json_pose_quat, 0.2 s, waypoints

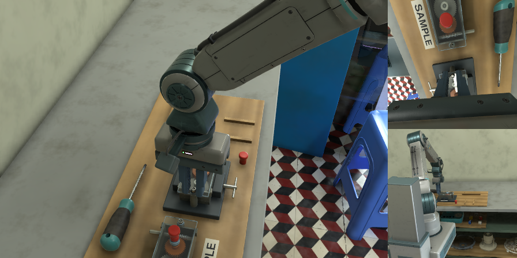R 574 113 893, 0 0 -100, 100 3 0, 15. Camera 414 541 1438, 26 -70 -67, -94 -34 -1
{"arm": {"position": [0.574, 0.113, 0.893], "rotation": [0.003, -0.697, -0.717, -0.001], "gripper": 0.015}}

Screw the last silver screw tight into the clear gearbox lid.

{"arm": {"position": [0.574, 0.112, 0.893], "rotation": [0.003, -0.487, -0.873, 0.000]}}
